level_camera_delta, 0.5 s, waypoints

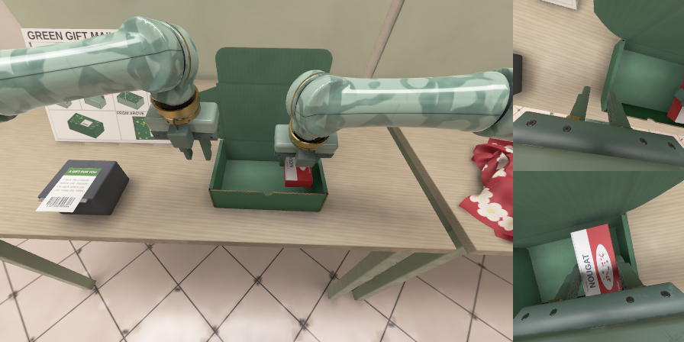R 93 360 334, 3 94 35, 100 -1 -5, 57. L -123 316 315, -1 99 17, 100 1 -4, 30. Base. Camera 1228, 0 76 65, 100 0 0

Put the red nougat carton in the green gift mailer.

R501565499501501500515 L500500500 B500500500
